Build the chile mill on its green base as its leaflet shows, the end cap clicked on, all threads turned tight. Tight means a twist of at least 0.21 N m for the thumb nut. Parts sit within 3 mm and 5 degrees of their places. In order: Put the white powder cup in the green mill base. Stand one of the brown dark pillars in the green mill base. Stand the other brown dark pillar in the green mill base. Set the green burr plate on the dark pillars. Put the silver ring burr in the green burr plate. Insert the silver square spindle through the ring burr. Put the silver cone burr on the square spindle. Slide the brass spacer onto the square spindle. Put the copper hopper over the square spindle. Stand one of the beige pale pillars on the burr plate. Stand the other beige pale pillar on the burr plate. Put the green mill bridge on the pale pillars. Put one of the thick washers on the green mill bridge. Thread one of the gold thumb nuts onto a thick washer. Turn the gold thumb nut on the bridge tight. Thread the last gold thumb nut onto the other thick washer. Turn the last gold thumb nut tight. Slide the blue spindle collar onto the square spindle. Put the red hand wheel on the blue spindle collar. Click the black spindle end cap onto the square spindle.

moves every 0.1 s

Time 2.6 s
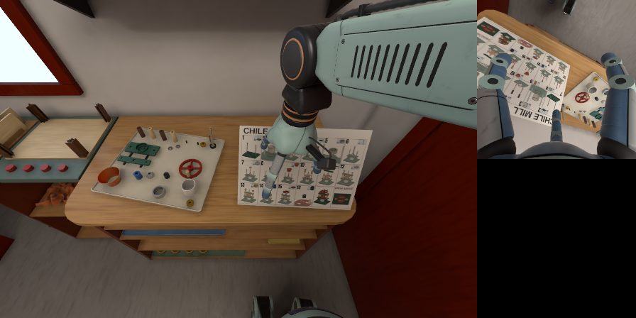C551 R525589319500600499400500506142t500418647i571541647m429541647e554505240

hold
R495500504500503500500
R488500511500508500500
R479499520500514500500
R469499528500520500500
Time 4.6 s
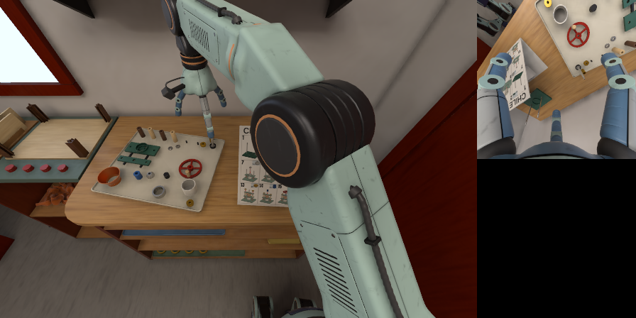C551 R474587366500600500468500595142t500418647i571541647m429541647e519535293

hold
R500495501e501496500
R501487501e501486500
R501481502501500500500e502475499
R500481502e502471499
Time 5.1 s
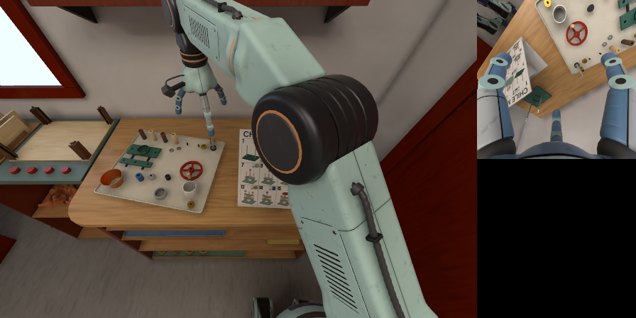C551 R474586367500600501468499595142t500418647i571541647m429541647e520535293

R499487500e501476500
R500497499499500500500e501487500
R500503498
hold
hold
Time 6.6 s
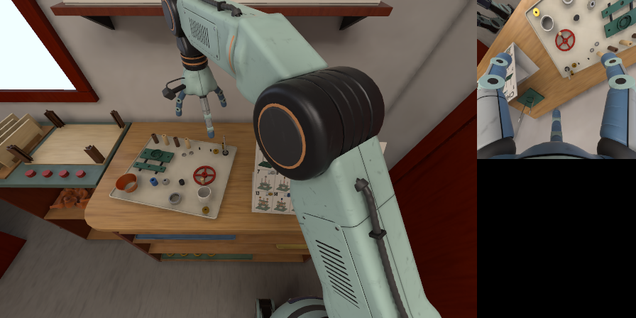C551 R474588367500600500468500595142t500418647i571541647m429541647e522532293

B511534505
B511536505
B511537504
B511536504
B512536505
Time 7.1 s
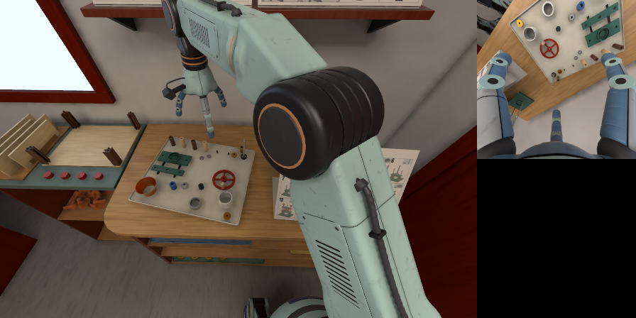C551 R474588367500600500468500595142t500418647i571541647m429541647e520532293

B511535505
B510533505
B510531504
B509528504
B508524503
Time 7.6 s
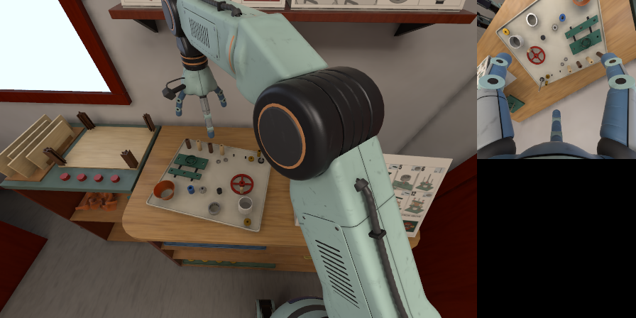C551 R474588367500600500468500595142t500418647i571541647m429541647e522532292

B506520502
B505516502
B503511502
B502506501
hold
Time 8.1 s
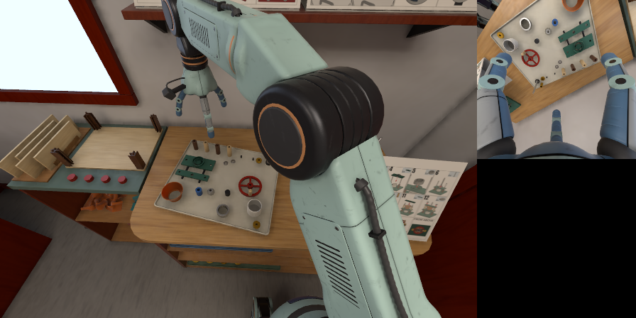C551 R474588367500600500468500595142t500418647i571541647m429541647e520532293

hold
hold
hold
hold
R505504495t500509500i492495500m508495500
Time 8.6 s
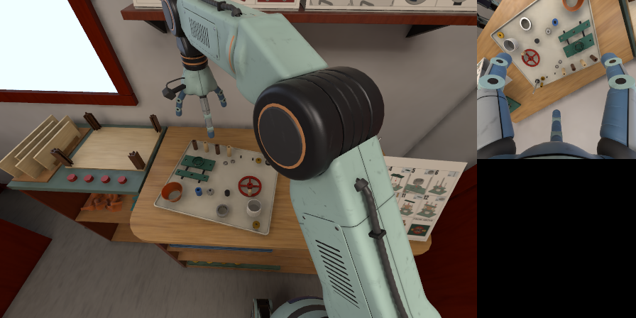C551 R474588367500600500468500595142t500418647i571541647m429541647e520532293

R512510489500499500500t500512500i490494500m510494500
R519521482500498500500t500511500i490495500m510495500
R524534477500498500500t500508499i491495499m509495499
R527541474500498500500t500506500i491495500m509495500
R529545473500497500500t500505500i491494500m509494500
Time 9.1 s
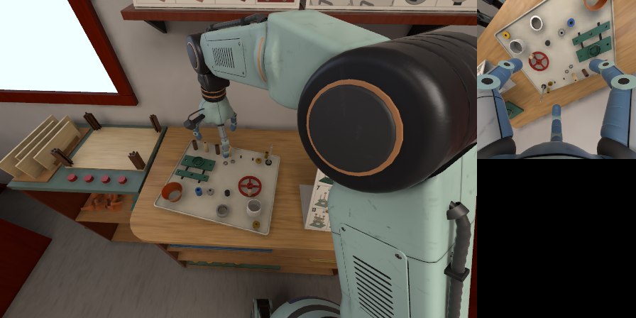C551 R486604355500600501465499594111t500435647i554531647m446531647e529521283

R529547472t500506500i490494500m510494500
R529547472499498500500t500507500i490494500m510494500
R528546473499497499500t500508500i490494500m510495500
R528546473500497499500t500508500i490494500m510494500
R528546473500498500500t500508500i496498500m504498500
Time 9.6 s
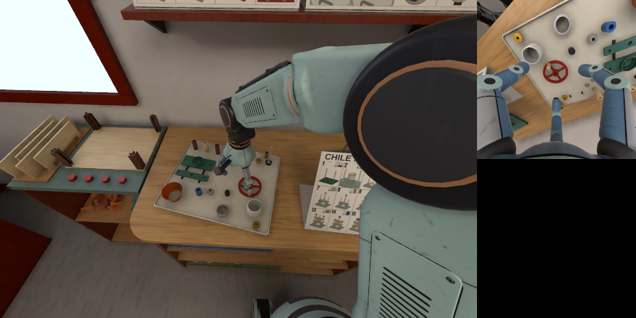C551 R502630340500600501460499592081t500446647i540523647m460523647e535516278

R528545474499498500500t500508500i496498500m504497500
R526543476499498500500t500508500i497499500m503498500
R522539479500498500500t500502500i495497499m505497499
R514531486t500513498i481489495m519489495
R507522493500499499500t500504499i495497499m505497499
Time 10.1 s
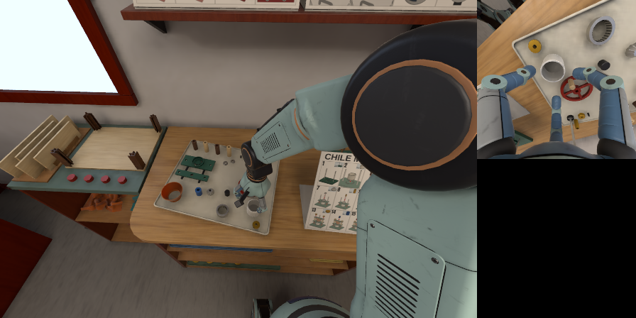C551 R513651329500600500458500591055t500458646i528516645m472516645e536518281

R503512497t500517496i484491495m516491495
R501504499t500498501i510506502m490506502
Ri510506502
hold
hold
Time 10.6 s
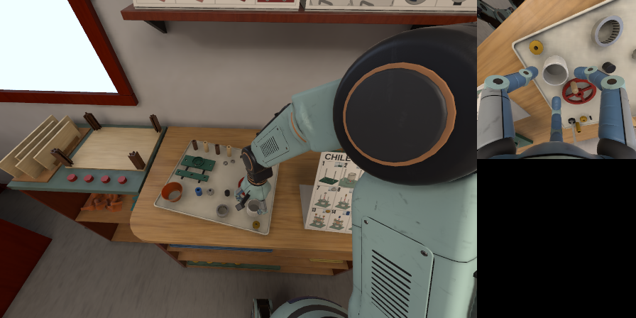C551 R513653329500600500457500590066t500458647i535520646m465520646e536519283

R501510500
R503520500
R503523500
R501520500
R500512500
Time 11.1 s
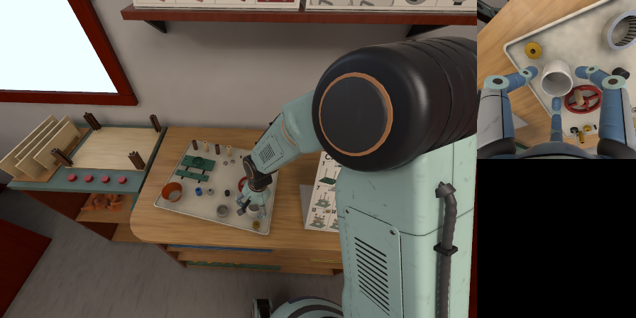C551 R514662329501600500457500590068t500458647i536521646m464521646e534524289

hold
hold
R500499500500500501500
hold
R500500500
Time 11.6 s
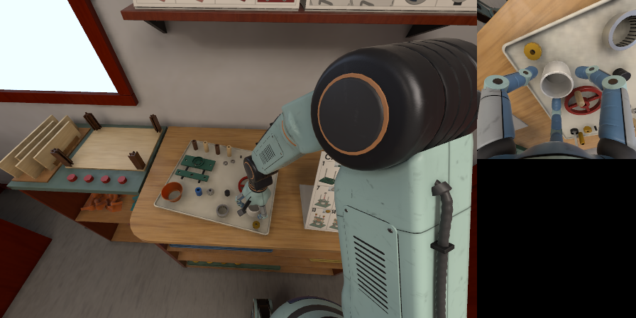C551 R514662329500600500457500590068t500458647i536521646m464521646e534524289

Rt500505500i496498500m504498500
hold
Rt500505500i496498500m504498500
Rt500505500i496497500m504498500
Rt500505500i496497500m504498500
Rt500505500i496498500m504498500
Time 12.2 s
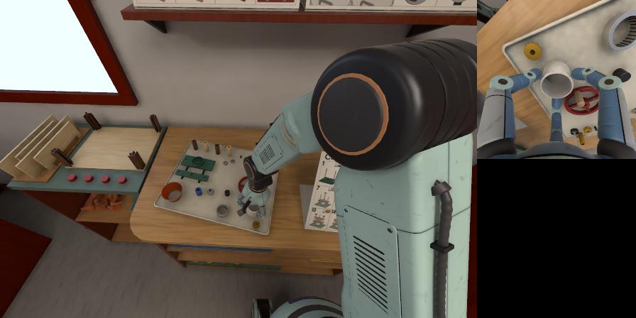C551 R514662329500600500457500590056t500465647i531518646m468518646e534524289

Rt500505500i496498500m504498500
Rt500501500i499500500m501499500
Rt500504499i495497499m505497499
Rt500508497i490494497m510494497
R500498500t500512496i486491495m514491495
R500489500
R500477500
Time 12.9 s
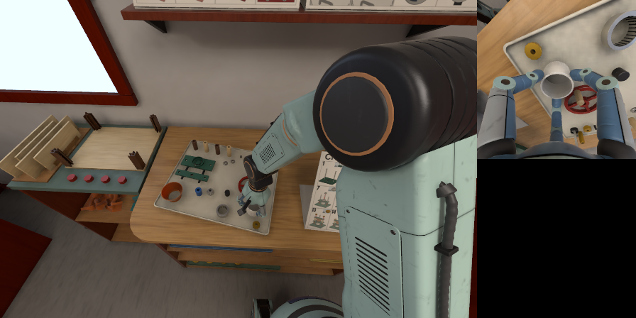C551 R514660329500600500457500590048t500469646i528516646m471517646e534523288

R501462502
R504451506500499500500
R512449516500498500500
R519453527500497499500
R526466539500495499500
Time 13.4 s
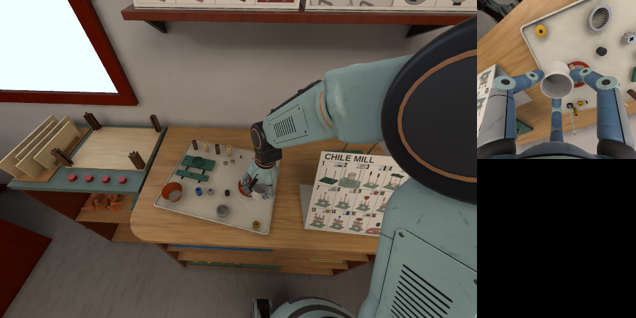C551 R518639334499600501456499590048t500469646i528516646m471517646e542514276

R531478547500494500500
R535487550500494500500
R537490549500494499500
R541491545500493499500
R545490541501493499500
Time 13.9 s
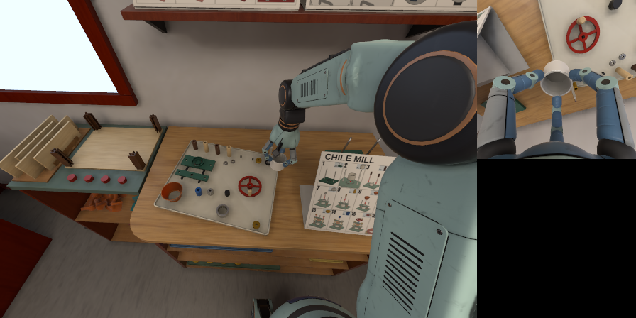C551 R538628361499600500444500583048t500469646i527515646m472518646e548520287

R550490535501493500500
R553490530501493500500i488494496m513490495
R556490526501494499500
R558490521501494499500
R559491517500493499500
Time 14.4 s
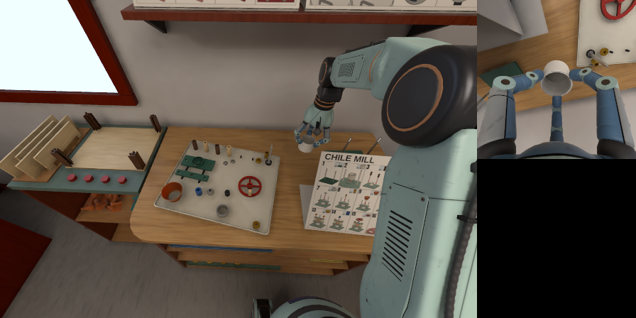C551 R564623377499600500435499576048t500469646i527515646m472517646e559528296

R559491514500493499500
R560491511501494499500
R561491509501494500500
R561491509500494500500i488494496m512489495
R561492509500494499500
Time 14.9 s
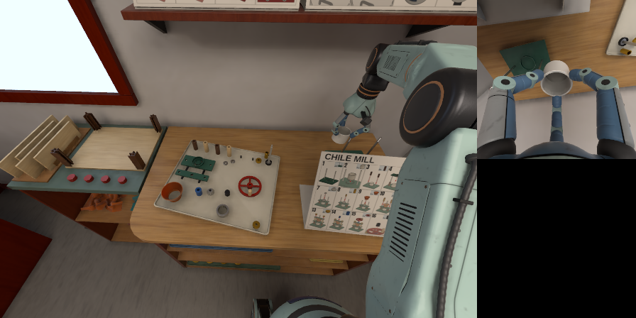C551 R597618383498600501426498567048t500469646i527515646m472517646e574538303

R559496508500494499500
R555503507500494499500
R546518506501495499500
R535533505501497499500
R520541504
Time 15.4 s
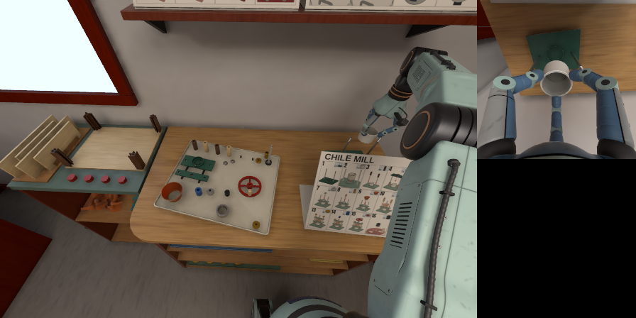C551 R628624387499600501419499559048t500469646i527516646m471517646e589556309

R507544502500499500500
R502546501
R501544501
R500536500
R499526500
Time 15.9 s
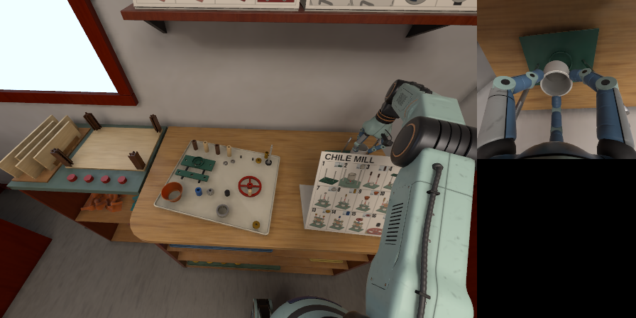C551 R630647388499600500419499558048t500469646i527516646m471517646e591564312

R499513500
hold
hold
hold
R497504500500500499500
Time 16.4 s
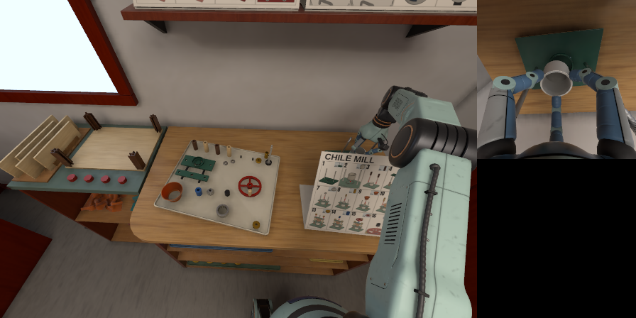C551 R630650388499600501419499558048t500469646i527516646m471517646e592565313

R493508500
R493511500
R495512501
R498510500
R500508500
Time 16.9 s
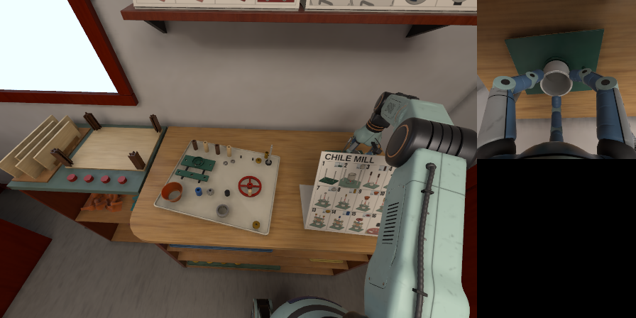C551 R627656388500600501419500558048t500469646i527516646m471517646e590565314

R500507500
R500506500
R500503500
R500501500
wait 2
Rt500505498i494497498m506495498
Rt500501500i499500500m501500500
Rt500498500i502501500m498501500
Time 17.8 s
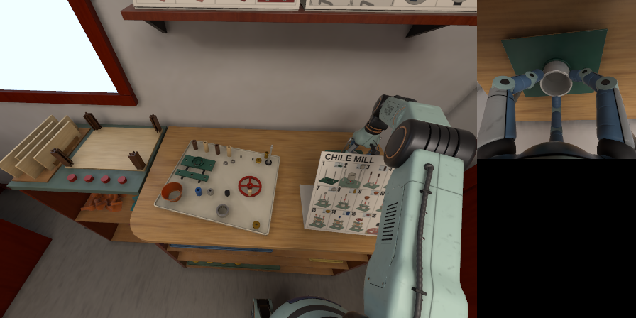C551 R627658388500600501419499558050t500468647i527516646m470518647e590567314

Rt500496500i504502500m497502500
Rt500493500i506503500m495502500
Rm496502500
Rt500497500m499501500
hold
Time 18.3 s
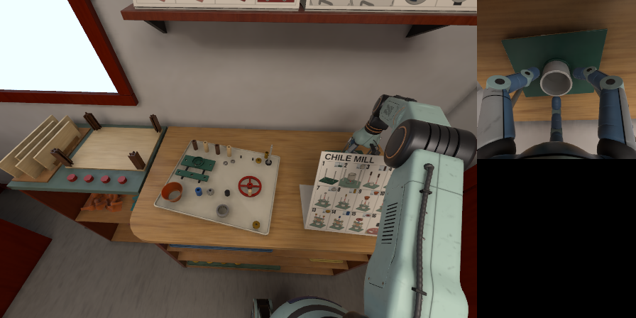C551 R627658388500600501419499558062t500461647i533519646m466520647e590567314

R500495500
R500485500
R500472500
R500462499
R500456499
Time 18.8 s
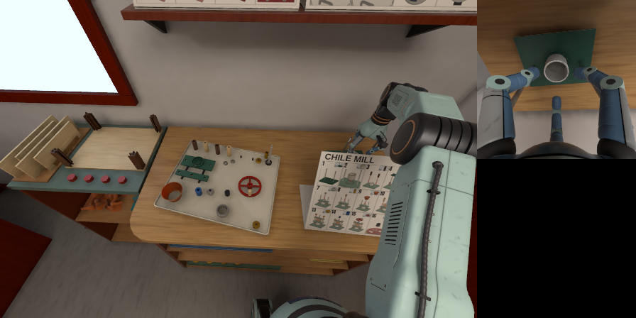C551 R627645388500600501419499558062t500461647i533519646m466520647e590561312

R500455500
R492458500
R479463499500501500500
R463475499
R449492499501501501500
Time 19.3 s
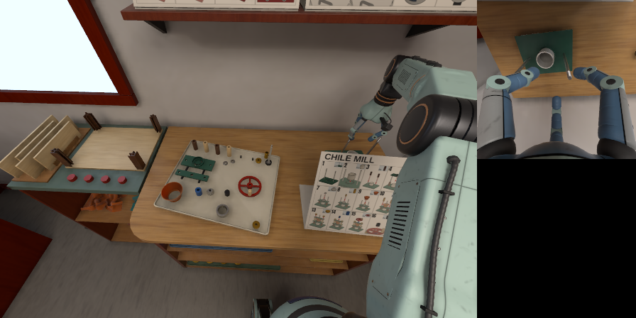C551 R616626388500600501419499559062t500461647i533519646m466520647e583550309

R442505499501502501500
R440509498501502501500
R440511498501502501500
R441511499501502501500
R440511499501502501500
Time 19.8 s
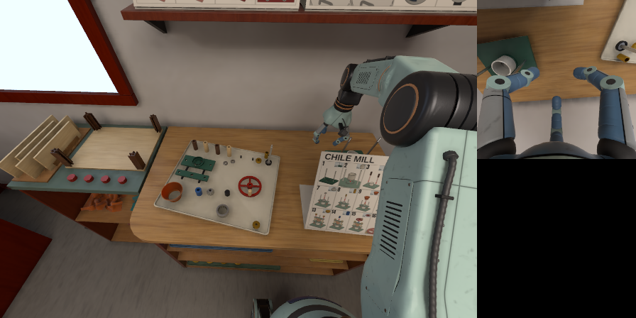C551 R583632387499600504422497562062t500461647i533519646m466520647e568538305

R439511499502501502500
R440511499502501502500
R440510499501502501500
R440511500501502501500
R441511502501502501500
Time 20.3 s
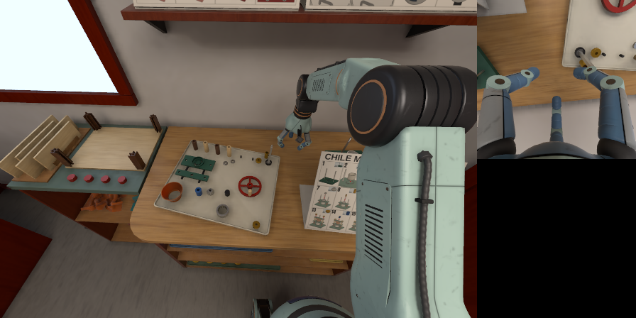C551 R550637387498600507424494565062t500461647i533519646m466520647e554535304

R440512503501501502500
R440512504501501502500
R441511506501502501500
R441511508501502501500
R442511510502502502500
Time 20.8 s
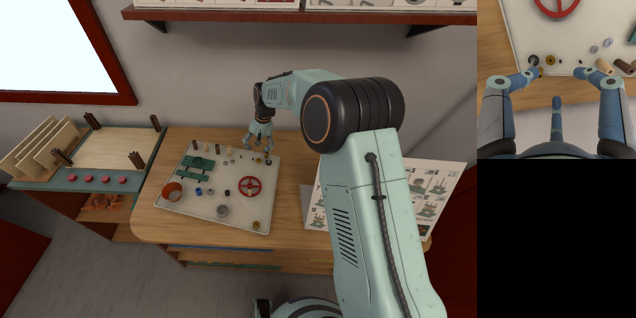C551 R517644390497600508426492567062t500461647i533519646m466520647e539542308

R442511513
R443510516502501501500
R443511519502502501500
R446511521501502502500
R451510520501501502500
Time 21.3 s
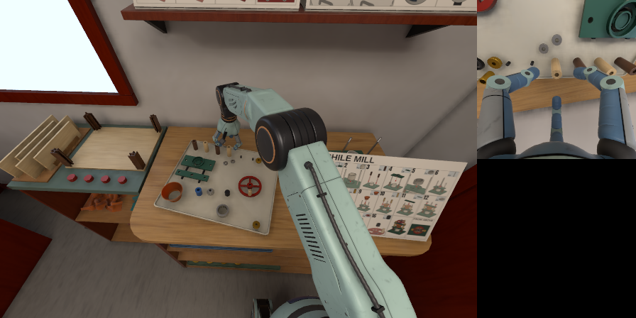C551 R486650400495599510428490569062t500461647i533519646m466520647e523560315

R460509517502501501500
R471507512
R483504507501501501500
R493502504
hold
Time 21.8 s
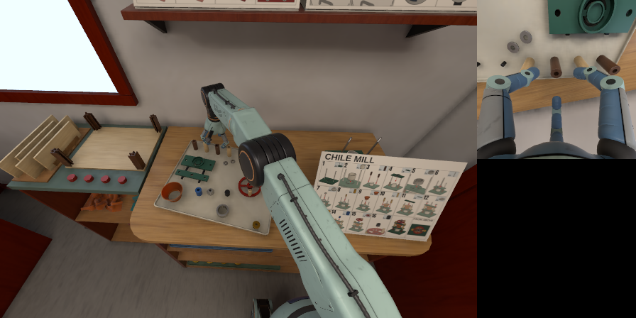C551 R475652404495599512430488570062t500461647i533519646m466520647e515579319

hold
hold
hold
R499507499t500506500i495497500m505497500
R498514498t500512500i490494500m510494500
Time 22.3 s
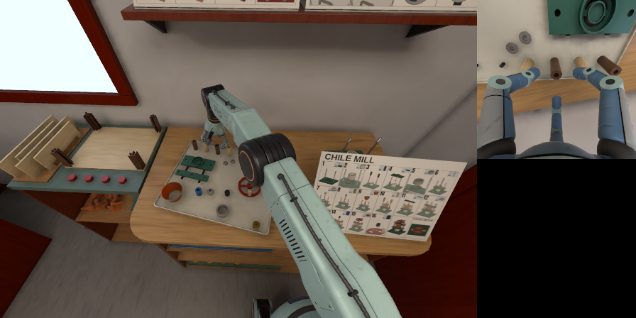C551 R475655404495599512430488570056t500464647i531518646m468519647e515579319

R498517498t500503500i499499500m502499500
R499515499500499500500t500505499i494497499m506496499
R499509500t500504500i496498500m504497500
R500503500t500504499i496498499m504497499
Rt500507498i492495497m508495497
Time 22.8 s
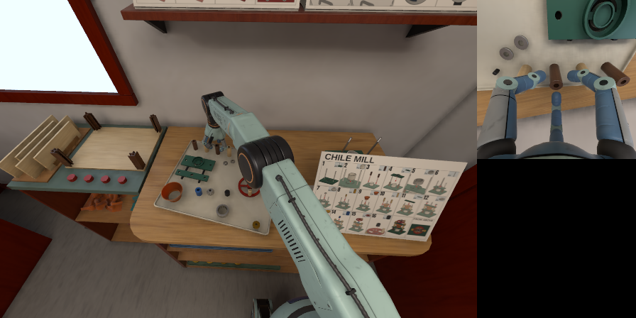C551 R474660403495599512429488569039t500472646i524514646m476514646e515581319

Rt500501500i499499500m502499500
Rt500502501i499499501m502499501
Rt500502501i500500502m501500502
Rt500504501i498499501m503499501
Rt500504500i497498500m504498500
Rt500505500i496498500m504497500
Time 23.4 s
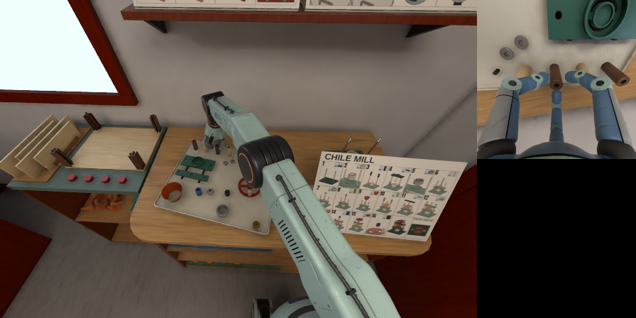C551 R474660403495599512429488569030t500478647i521512646m481511647e515581319

Rt500505500i496498500m504497500
Rt500505500i496498500m504497500
Rt500505500i496498500m505498500
Rt500505500i496498500m505498500
Rt500501500i500499500m501500500
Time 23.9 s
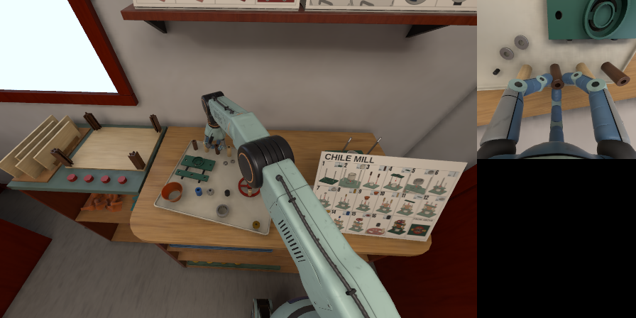C551 R474660403495599512429488569018t500484647i516510647m485509647e515581319

Rt500505497i494496497m507496496
Rt500509495i488493493m513492492
R500499500t500513493i483491490m517490489
R500490500m515491491
R501479500
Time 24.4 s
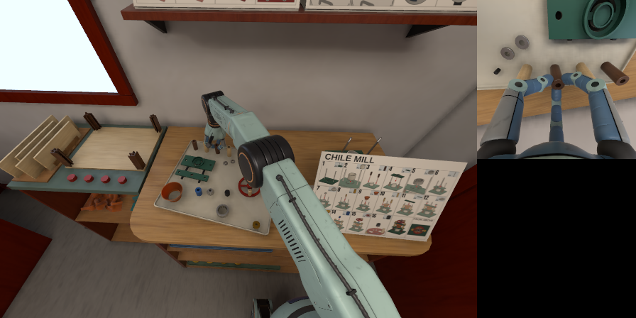C551 R474659403495599512429488569015t500486646i515509646m487507646e515580319

R508465498500501500500
R517457496499502500500
R530456493500503500500
R541461491500504499500
R547465489499504499500
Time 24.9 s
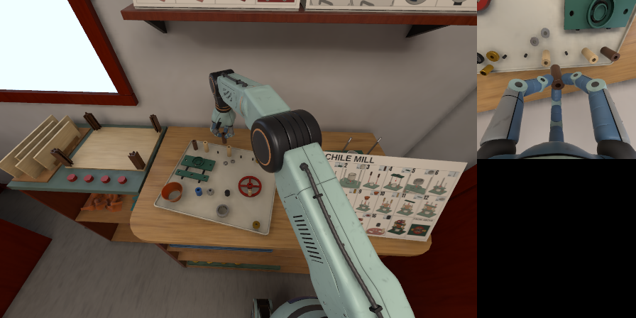C551 R486637401495599512432488572015t500486646i515509646m487507646e522558314

R550470489499505500500
R552473489500505500500
R553474489500505500500
R554476489499505499500
R554479491499505499500
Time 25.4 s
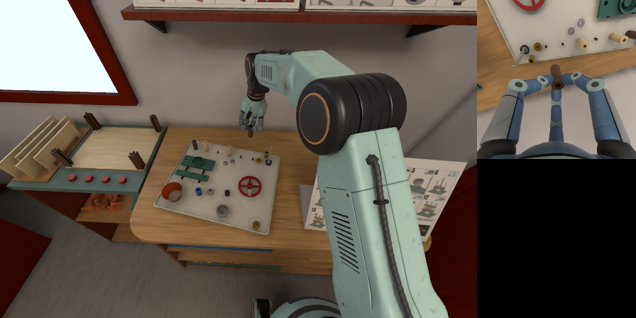C551 R515622395496599512439488578015t500486646i515509646m487507646e537538305

R556481492499505500500
R557483493499505500500t500509496i487492493m512494494
R557487494500506499500t500507496i489493494m510496495
R558489495500506499500
R558491495500505499500t500508496i488493494m511495495
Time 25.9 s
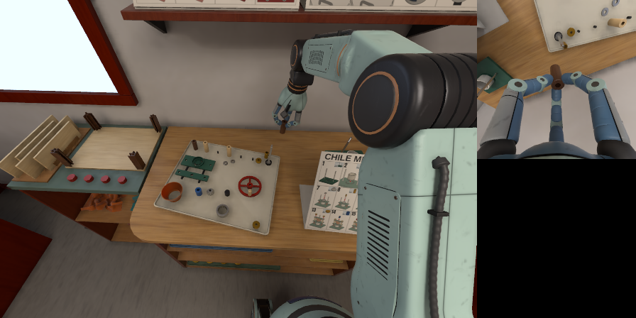C551 R546614391497599512448488584015t500485646i516508646m487507646e551530299

R559492496500505499500i488494494m510495495
R559494497500506500500t500508497
R558496498500506500500
R560497498500506499500
R560498498500505499500
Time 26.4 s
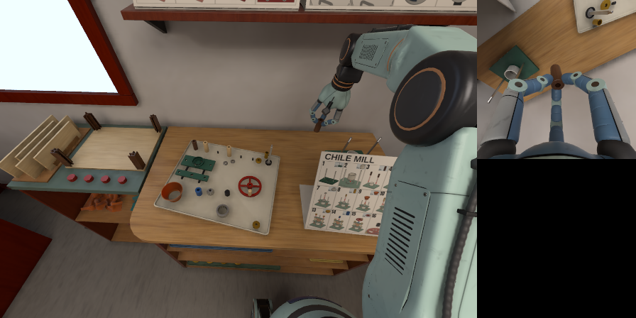C551 R579610389499599513457488589016t500485646i516509646m487507646e564530298

R559500498500505500500
R559500499500506500500
R560500499500506499500
R559500500500505499500
R560500499500505499500
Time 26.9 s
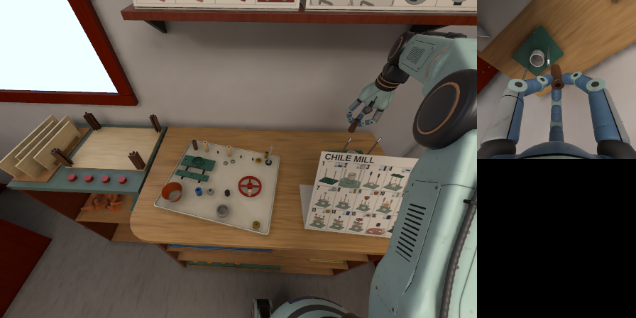C551 R609610389500599513465488593016t500485646i516509646m487507646e578537301

R558500499500506500500t500509496
R554500499500506500500t500508496
R549501499501505499500
R537501499501503499500t501509495i487493493m511494494
R524501499500502499500t501508496i488494494m510495495
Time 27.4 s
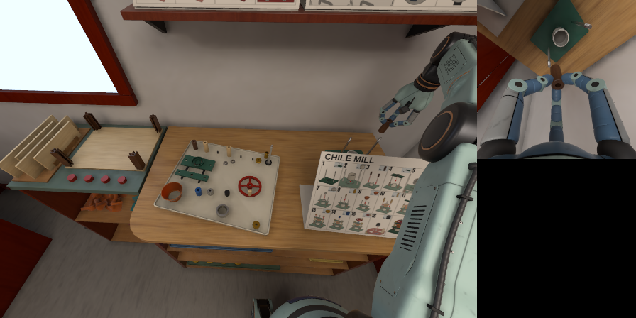C551 R639610388501599513475488596015t500486646i515509646m487507646e593553305

R512501500
hold
hold
hold
R500508501500500502500
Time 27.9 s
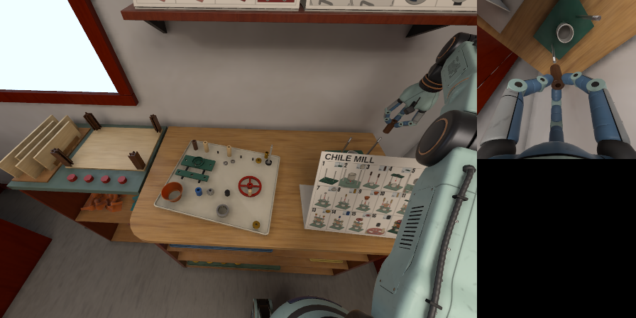C551 R642611388502599513475488596015t500486646i515509646m487507646e596556306

R501515501499500504500
R502517501499500503500
R501513501
R499510499
R499509499
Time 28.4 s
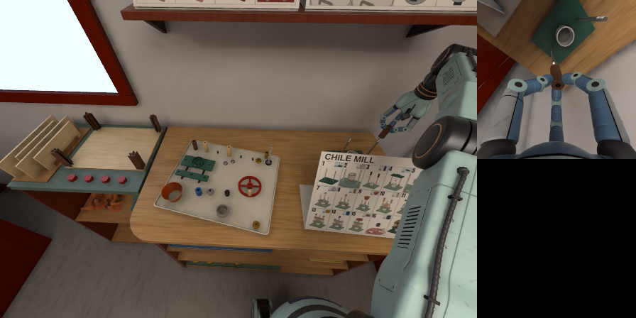C551 R643618388498599512476488596015t500486646i515509646m487507646e597559307

R500513500
R501519501t501508497i487493494m511495495
R501526501t501508496i486490492m513496494
R500529501t501507497i487491493m511497495
R499529500t501506497i488491493m510498496
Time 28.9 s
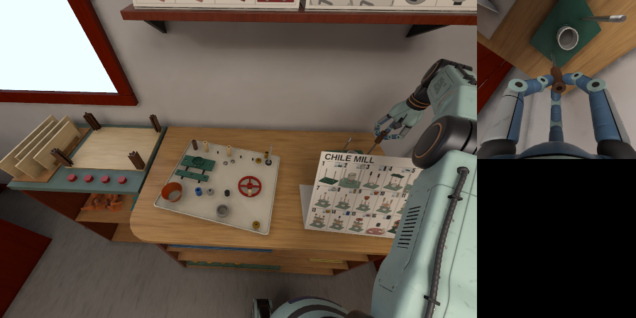C551 R643627388498599512476488596015t500486645i516510646m487506646e597560307

R499529500t501506497
R499529500t501508496i486490492m512497494
R499529500t501509496i485489491m514496493
R499529500t501510495i484488490m516496492
R499529500t501510495
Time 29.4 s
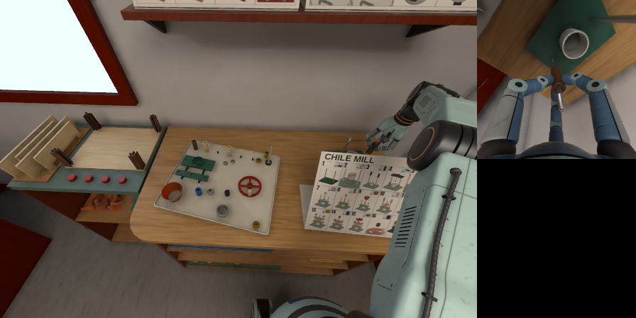C551 R643645388498599512476488596015t500486645i515510646m487506646e598564309

R499524500t501510495
R499517500t501510495
R499509500
hold
hold
